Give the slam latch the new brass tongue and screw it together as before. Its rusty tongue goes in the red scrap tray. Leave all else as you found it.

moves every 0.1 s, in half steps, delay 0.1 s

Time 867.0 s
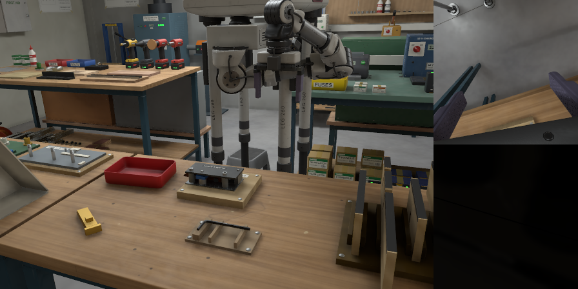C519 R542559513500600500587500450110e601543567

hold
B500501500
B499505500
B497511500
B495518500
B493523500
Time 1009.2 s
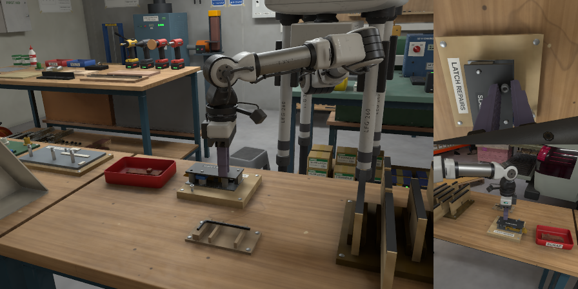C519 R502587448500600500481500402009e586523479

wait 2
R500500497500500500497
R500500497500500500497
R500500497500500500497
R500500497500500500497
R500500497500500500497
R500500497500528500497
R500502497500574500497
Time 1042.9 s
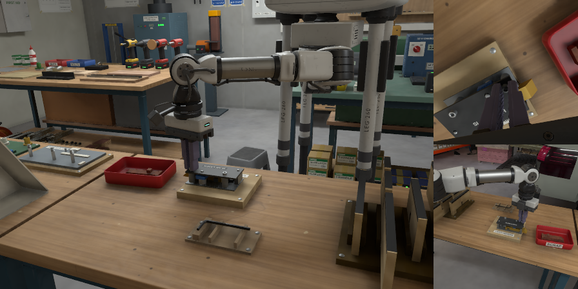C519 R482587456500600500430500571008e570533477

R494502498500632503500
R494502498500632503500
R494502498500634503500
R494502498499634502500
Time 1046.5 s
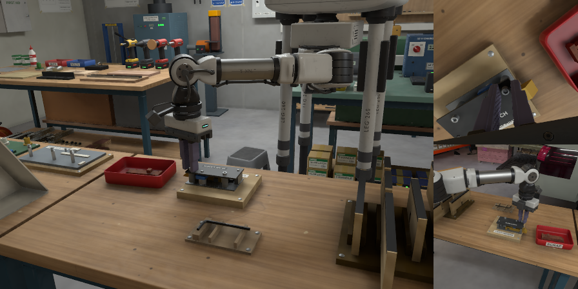C519 R482587456500600500413500549015e570533477

R500498500500370500500
R500500500500370500500
R500500500500370500500
R500500500500370500500
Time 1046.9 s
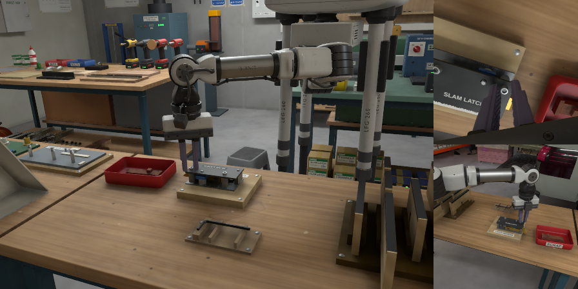C519 R482587455500600500407500463015e569529478

R500500500499368502500
R500500500499378502491
R500498500500420500500
R500498500500466500500
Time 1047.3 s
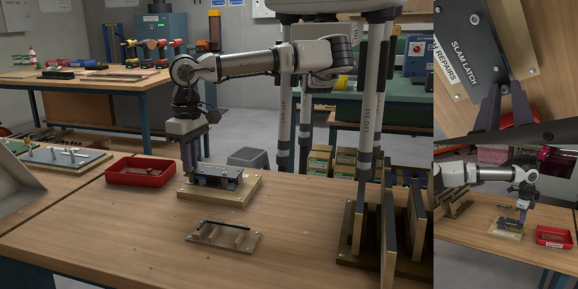C519 R482587456500600500467500406015e569525479

R498500499
hold
R498500499500500500500
R498500499500500500497
R498500499500500500497
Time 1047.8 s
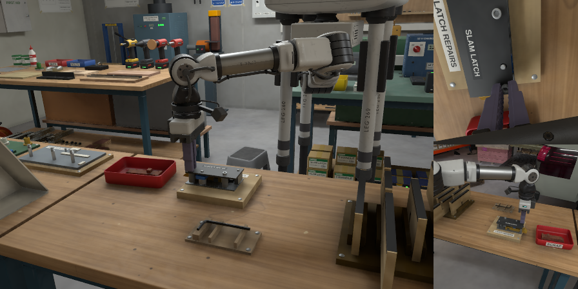C519 R482587456500600500474500403008e569525479

R498500499500502500497
R498500499500502500497
R498500499500502500497
R498500499500528500497
R498500499500576500497
R498500499500614500497
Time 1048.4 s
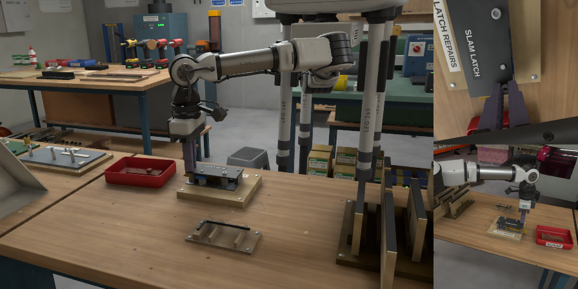C519 R482587456500600500463500407008e569526479

R497502497500630500500
R497502497502632501500
R498502496502632501500
R498502496500632503500
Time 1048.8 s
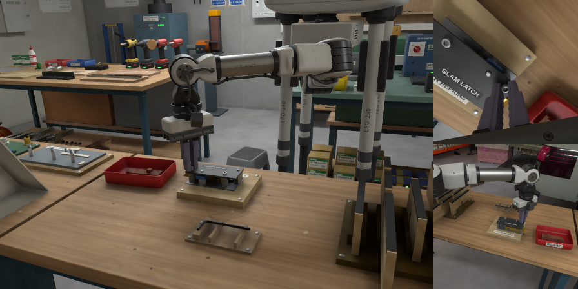C519 R482587456501600500410501457008e569529478

R497502497499634502500
R495502496499616502500
R495502496499584502497
R495502496499558502497
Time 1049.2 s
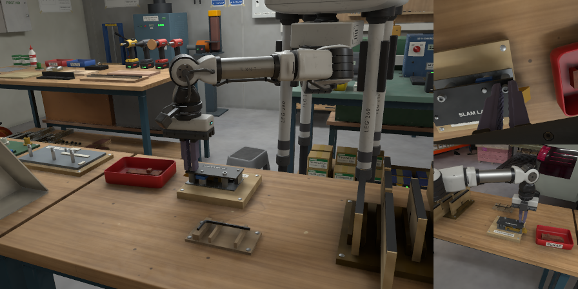C519 R482587456501600501409500541008e570532477

R495502496499546502497
R495502496500544503497
R495502496500546503497
R495502496500564503500
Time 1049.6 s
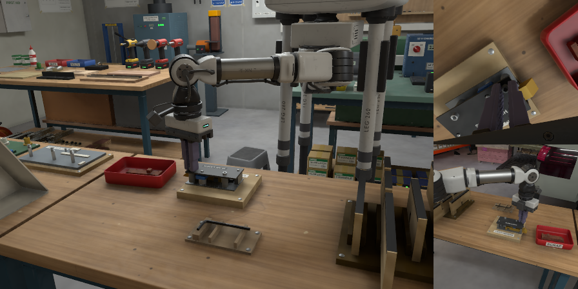C519 R482587456501600501428500570008e570533477

R494502498499594502500
R494502498499620502497
R494502498500632503500e501522496
R494502498500634503497
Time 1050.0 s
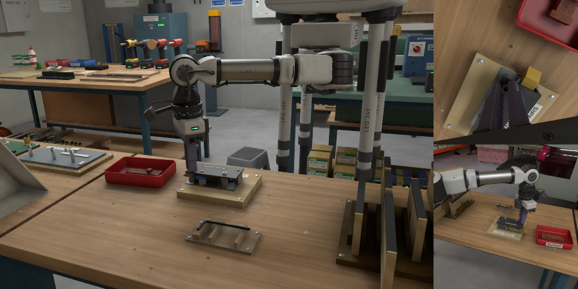C519 R483587456501600500478500598008e570535477

R494502498500632503500
R496502499502632501497
R494502500502632501497
R494502500502634501500
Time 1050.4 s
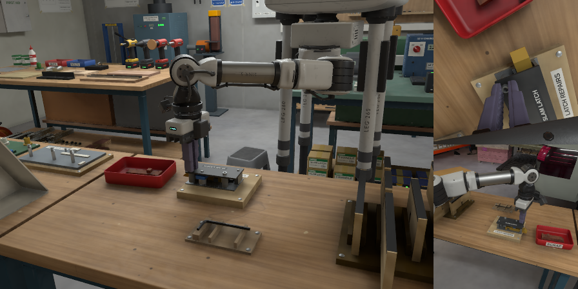C519 R482587455500600500562500578008e570538476

R494502500502634501497
R494502500502634501497
R496502502502634501500
R497502500502616501497
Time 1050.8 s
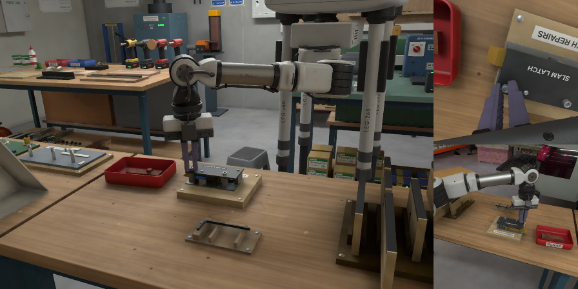C519 R482587455500600500600500500008e569540476

R497502500502584501497
R497502500500556500497
R497502500500546500497
R497502500500546500500
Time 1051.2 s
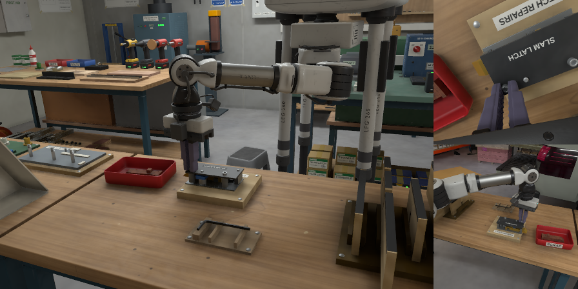C519 R482587455500600500581500442008e569541476

R497502500500546503497
R497502500500536503507
R497502500500520500500
R497502500500508500500
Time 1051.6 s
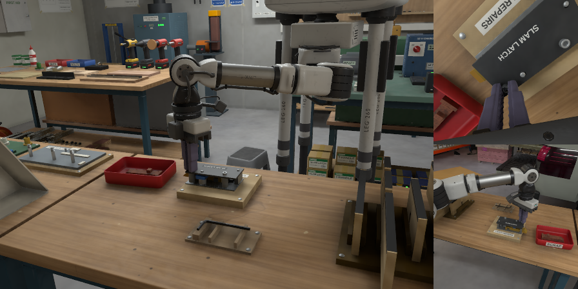C519 R482587455500600500561500421008e569541475

hold
R500500500500474500500
R500498500500426500500
R500500500500388500500
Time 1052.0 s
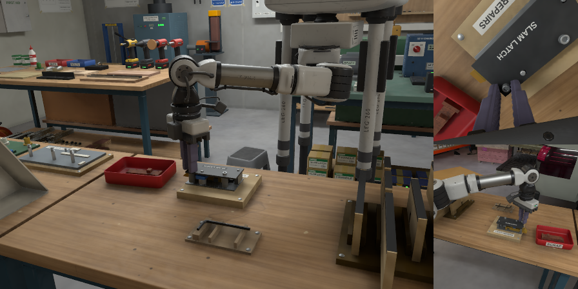C519 R482587455500600500564500423015e569541475

R500500500500372500500
R503500500500370500500e503498500
R500498500500370500500
R500500500500370500500
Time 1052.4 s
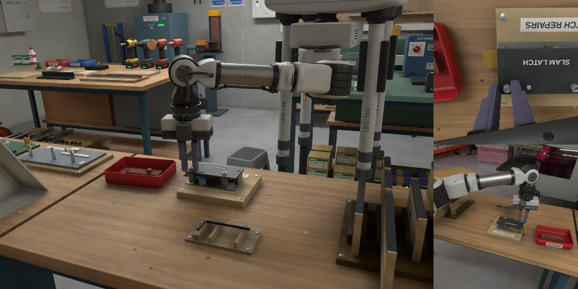C519 R482587455500600500600500494015e569540476

R500500500500368500500
R500500500500368500500
R500500500499370502500
R500498500499370502500
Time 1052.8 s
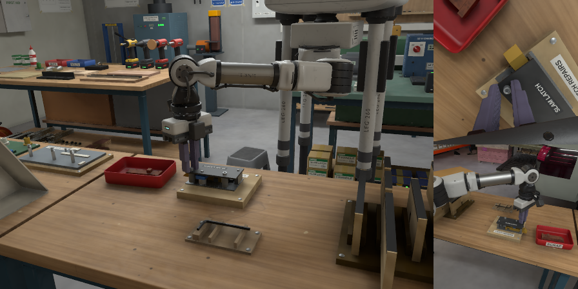C519 R482587455500600500558500581015e569538476

R500500500500370500500
R500498500500370500500
R500500500500370500500
R500500500500370500500
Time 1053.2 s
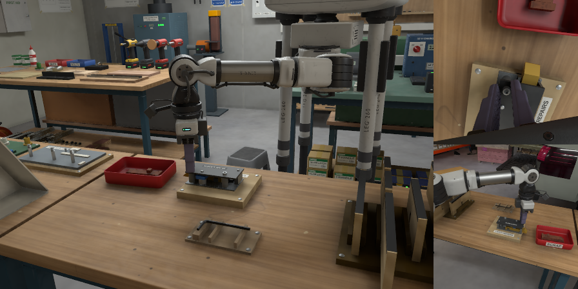C519 R482587456500600500484500599015e569536476

R501500498500370500500
R500500500500370500500
R500500500499368502500
R500498500499368502500e502490501
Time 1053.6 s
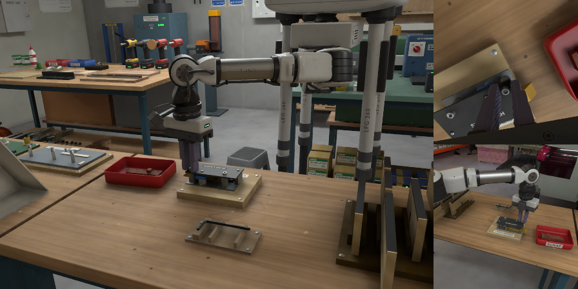C519 R482587455500600500408500539015e570532477

R500498500500370500500
R500500500502370501500
R500500500500370500500
R500500500500370500500
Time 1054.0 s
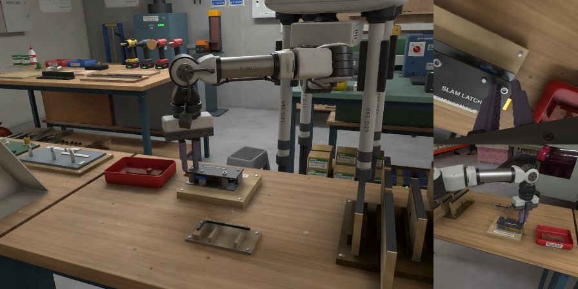C519 R482587455500600500407500463015e570530478

R500500500500370500500
R500500500500396500492
R500498500500444500500
hold
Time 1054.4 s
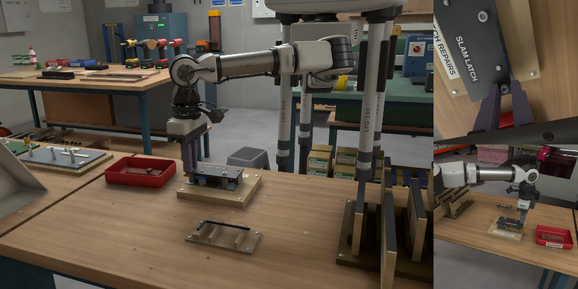C519 R482587455500600500471500404015e569526479

R500500500500498500500
hold
hold
hold
hold
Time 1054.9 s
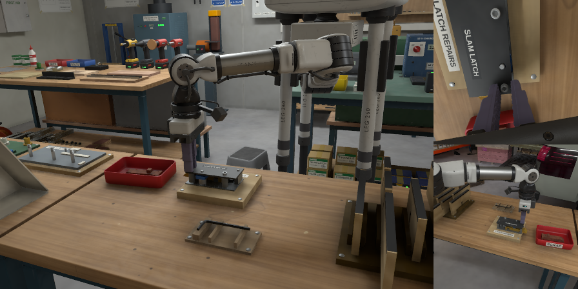C519 R482587455500600500474500404015e569526479

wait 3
R500500497500500500497
hold
hold
R500500497500550500500
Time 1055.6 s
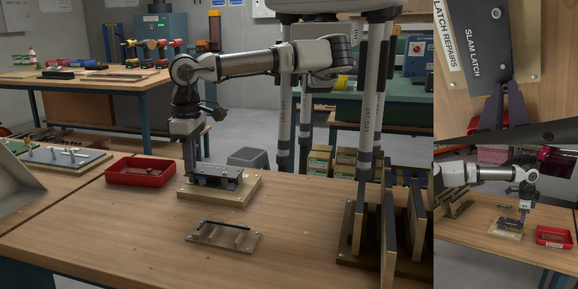C519 R482587456500600500473500404008e569526479

R500500497500600500500
R500500497499628502500
R498500496499630502500
R498500496500632500500
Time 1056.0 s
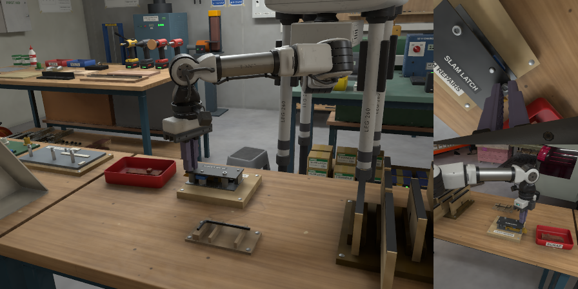C519 R482587456500600500421500439008e569528478

R498500496500632500500
R498502496499632502500
R495502496499632502500
R497502497499632502500
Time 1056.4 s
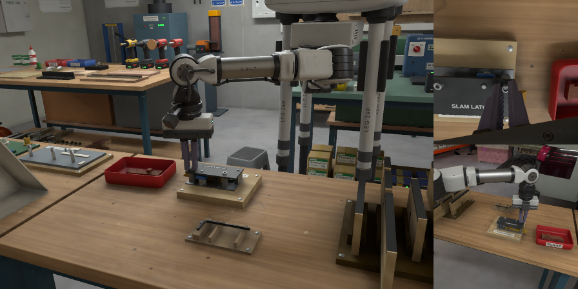C519 R482587456500600500406500534008e570532477

R495502496500632500500
R497502497502632501500
R495502496500632503500
R496502499500632503500
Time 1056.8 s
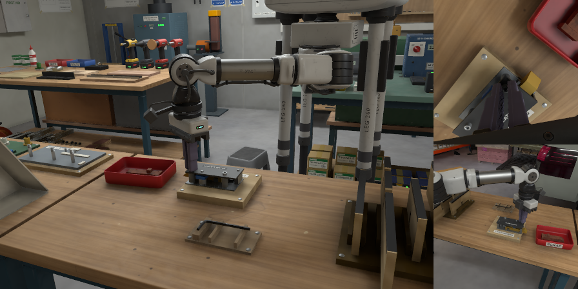C519 R482587456501600501468500595008e570535476

R496502499499632502500
R496502499499632502500
R496502499502632501500
R496502499502632501500
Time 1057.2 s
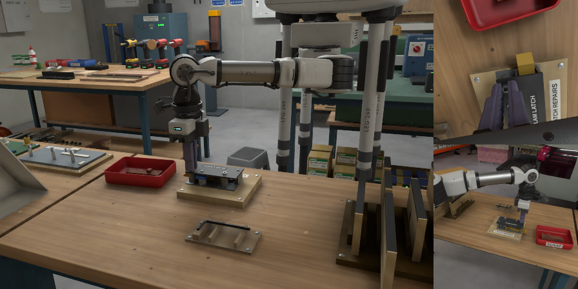C519 R482587456500600500554500584008e570537476

R496502499502632501500
R496502499500632503500
R496502499500624503500
R496502499499582502500
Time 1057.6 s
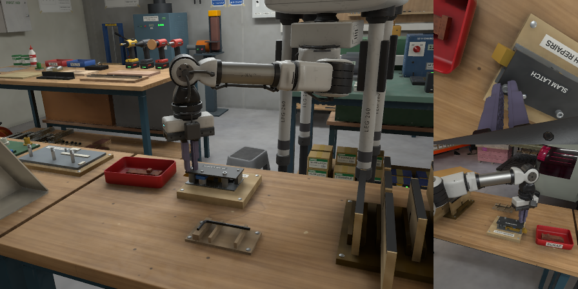C519 R482587455500600500598500522008e569539476

R497502500500536500500
hold
hold
R500500500500500500500
